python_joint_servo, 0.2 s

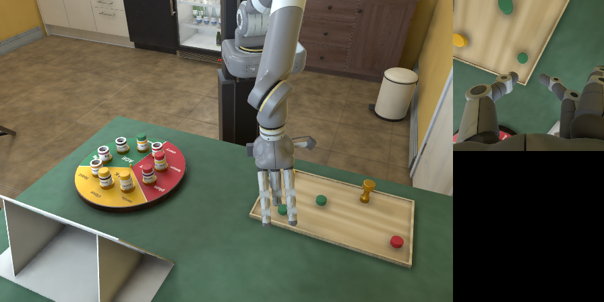R joints -5 46 -24 88 15 58 -35, 683 -91 105, 7 10 -99, 98 -20 5, 41, tips 0 -33 175, 30 122 159, 0 31 178, -30 124 157. Torso joints 820. Base. Camera 1351 -338 769, -78 14 -60, 18 98 -1
arm.servo_j([-0.091, 0.798, -0.411, 1.536, 0.260, 1.020, -0.619])
arm.gripper.move(0.041)
arm.move_thumb(0.000, -0.033, 0.175)
arm.move_index(0.030, 0.122, 0.159)
arm.move_middle(0.000, 0.031, 0.178)
arm.move_ring(-0.030, 0.124, 0.157)
torso.move(0.820)
base.move(0.000, 0.000, 0.000)

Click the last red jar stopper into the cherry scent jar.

arm.servo_j([-0.148, 0.840, -0.403, 1.456, 0.260, 1.053, -0.529])
arm.move_thumb(0.000, -0.033, 0.176)
arm.move_index(0.030, 0.126, 0.156)
arm.move_ring(-0.030, 0.125, 0.157)
